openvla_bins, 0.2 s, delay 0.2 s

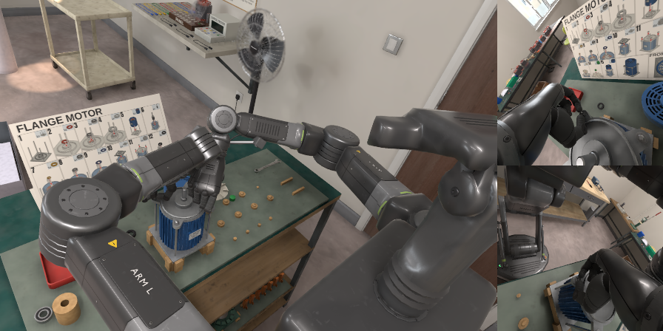R -99 105 836, -18 77 62, -14 60 -79, 0, tips 17 35 106, 19 55 108, 6 44 67, -10 42 60, -22 41 54. L -237 85 827, -17 77 62, 98 17 7, 0, tips 16 -35 106, 20 -55 108, 7 -45 63, -10 -43 56, -22 -42 51. Base. Camera 1664, 17 -76 -62

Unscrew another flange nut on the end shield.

128 128 129 122 157 151 3 128 124 130 128 132 130 128 128 129 128 128 129 128 128 128 127 128 128 122 157 151 3 127 133 130 128 123 130 128 128 128 128 128 128 128 128 128 128 128 128
